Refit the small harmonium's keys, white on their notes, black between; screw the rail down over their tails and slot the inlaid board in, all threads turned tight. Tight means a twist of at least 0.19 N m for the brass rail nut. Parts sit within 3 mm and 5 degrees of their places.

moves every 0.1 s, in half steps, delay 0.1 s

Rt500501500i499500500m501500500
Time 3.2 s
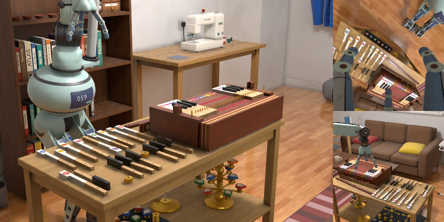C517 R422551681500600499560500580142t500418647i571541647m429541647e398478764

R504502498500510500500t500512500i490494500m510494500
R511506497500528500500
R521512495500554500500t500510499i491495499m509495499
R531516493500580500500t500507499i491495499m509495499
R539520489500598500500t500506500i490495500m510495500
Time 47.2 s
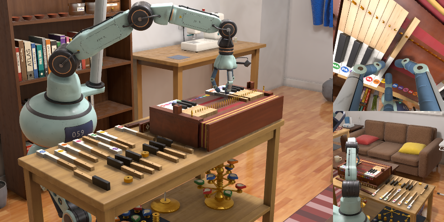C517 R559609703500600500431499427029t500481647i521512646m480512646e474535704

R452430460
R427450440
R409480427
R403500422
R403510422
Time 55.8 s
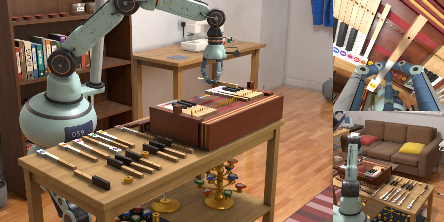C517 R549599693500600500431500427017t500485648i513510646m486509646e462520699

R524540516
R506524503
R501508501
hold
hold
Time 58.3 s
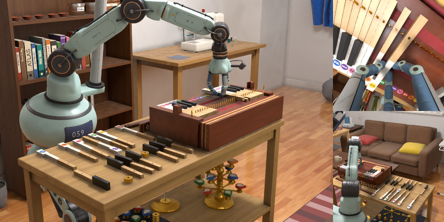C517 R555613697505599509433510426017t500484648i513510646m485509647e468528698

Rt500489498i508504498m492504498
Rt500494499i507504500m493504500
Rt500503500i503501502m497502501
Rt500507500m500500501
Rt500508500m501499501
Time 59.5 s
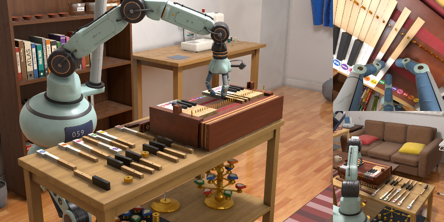C517 R555612697505599509433510426032t500482647i523513647m477513647e468528698

R491460495t500498500i495497500m505497500
R461452478499502501500t500502499i498499499m503499499
R425456458t500500499i499499500m502499500
R402474442499500501500
R391494435496500502500t500499500
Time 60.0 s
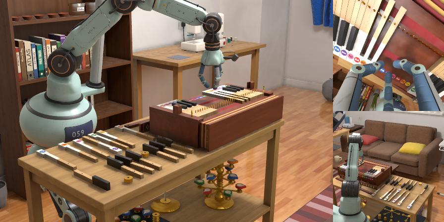C517 R543602691505600508432510427025t500481646i518510647m482510646e460518696

R388504433
R386506433497500503500
R390506434
R388506433497500503500
R388506433496500504500
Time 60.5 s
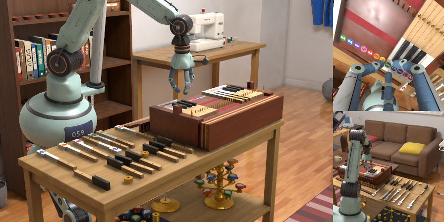C517 R509604671504600506432507427025t500480646i518510647m482510647e434500691

R390504434
R390504434497500503500
R390506434496500502500
R390506434495500503500
R390506434
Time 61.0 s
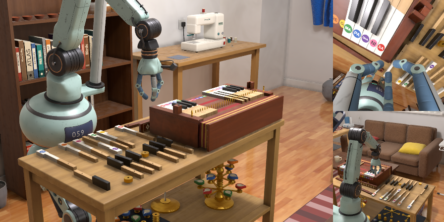C517 R482605655503600503432505427025t500480646i518510647m482510647e421495692

R390512434497500503500
R393524434497500503500
R399542436496500504500
R407562442
R431584454
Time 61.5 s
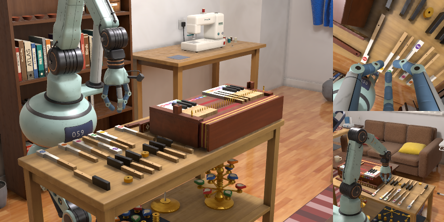C517 R450614637501600501432502427025t500480646i518510647m482510647e414493689

R453598469
R476584484
R491560495497500500500
R499530499
hold
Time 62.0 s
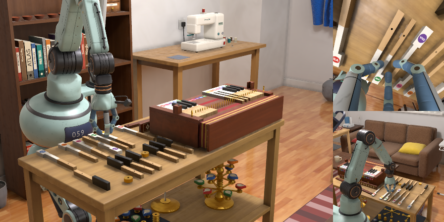C517 R443633633501600500432501427025t500480646i518510647m482510647e419499678

hold
hold
R501512499
R501524499
R501528499500502500500
R501524501
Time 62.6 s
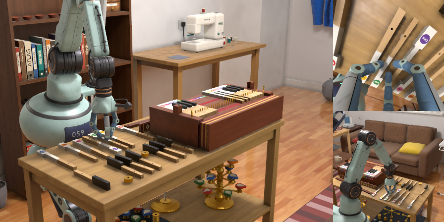C517 R443636632501600500432500427025t500480646i518510647m482510647e421501675

R500514503
R500506500
hold
hold
Rt500508501i496498500m504498500
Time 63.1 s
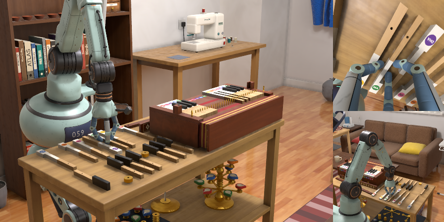C517 R444639632501600500431500427025t500480646i518510647m482510647e422502673

hold
Rm504498500
Rt500506499i497498500m503498500
Rt500508497i495496498m504496499
Rt500510496i494495498m505495498
Rt500511494i494493496m506493496
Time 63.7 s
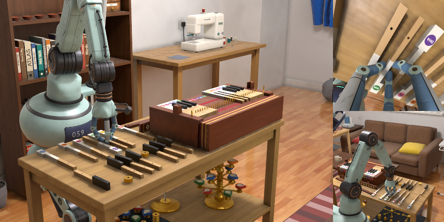C517 R444639632501600500431500427015t500487648i514510647m486509648e422502673

Rt500512494i495492496m506492496
Rt500513493i496490495m505491495
hold
hold
hold
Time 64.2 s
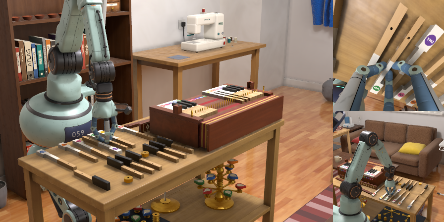C517 R444639632501600500431500427013t500487647i513509646m487509646e422502673

R500480500
R500458500
R504428504
R515402508
R534390519
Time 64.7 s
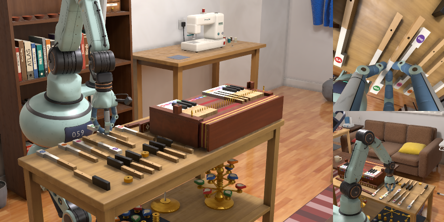C517 R445624633501600499431500427013t500487647i513509646m487509646e417496683

R554394532
R575410545
R594430554501500501500
R604454561
R611470564
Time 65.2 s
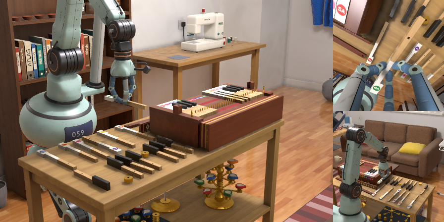C517 R463603644500600499431499427013t500487647i513509646m487509646e412492695

R613484566
R614494567
R616500566
R619506568
R616508568
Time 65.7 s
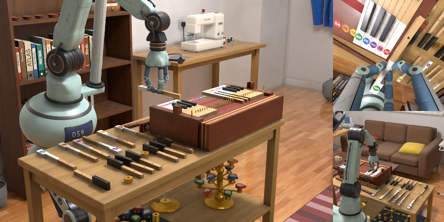C517 R494599662500600500431499427013t500487647i513509646m487509646e422495693

R616510568
R616510568
R617510567
R617508567
R614508567
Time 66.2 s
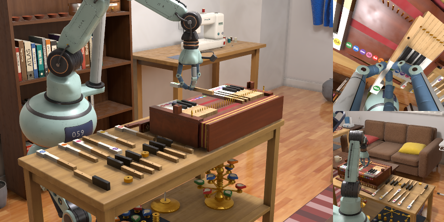C517 R526601680500600500431500427013t500487647i513509646m487509646e444505694

R610510566500498497500
R604514561
R575522542
R544528526
R519518512
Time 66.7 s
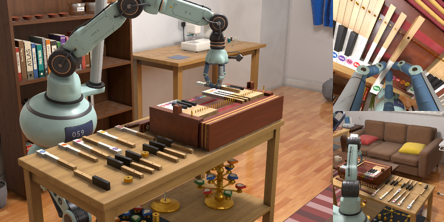C517 R551604694500600500432500427013t500487647i513509646m487509646e465523700

hold
hold
hold
R500508497505500497500
R500514497508498494500
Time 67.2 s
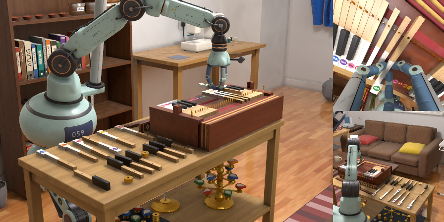C517 R552606695501600500432501427013t500487647i513509646m487509646e467526700

R500514497505498494500
R500512500
R500512500
R500512500
R500512500
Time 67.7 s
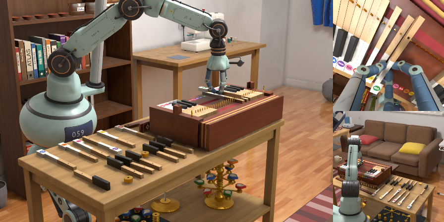C517 R552610695504600504433506426013t500487647i513509646m487509646e466525699

R500512500
R500508500
R500504500
hold
R500500500500502500500
R501500501500504500500
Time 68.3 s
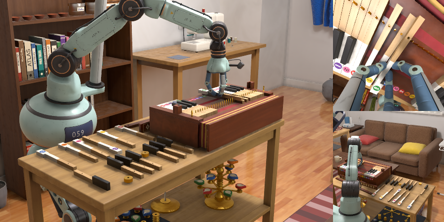C517 R552612695504600504433506426013t500487647i513509646m487509646e466526699

hold
hold
hold
Rt500493500i509505500m491505500
Rt500490500i508504499m492504499
Rt500489499i508504498m492504498
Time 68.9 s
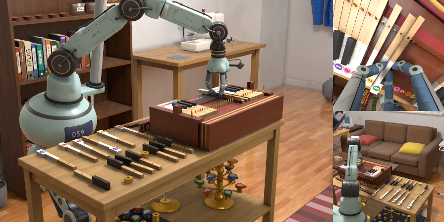C517 R553612695504600504431506428015t500486647i513509646m486509646e466526699

Rt500497500i505503500m495503500
Rt500504500i501500501m499500501
Rt500507500i499499502m501499502
Rm502498501
Rt500503500
